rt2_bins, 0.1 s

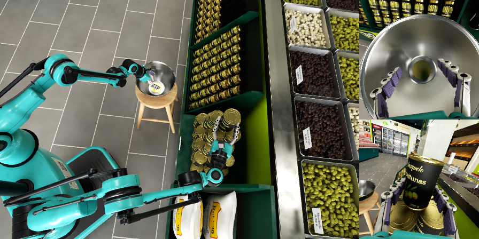R 814 -316 868, 84 53 -9, 53 -85 0, 70. L 797 220 547, 50 -17 -85, -32 -95 0, 96. Camera 390 -405 1759, 27 24 -93, 77 -63 6

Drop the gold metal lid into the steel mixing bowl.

0 128 128 128 128 128 128 13 128 128 132 128 128 128 44
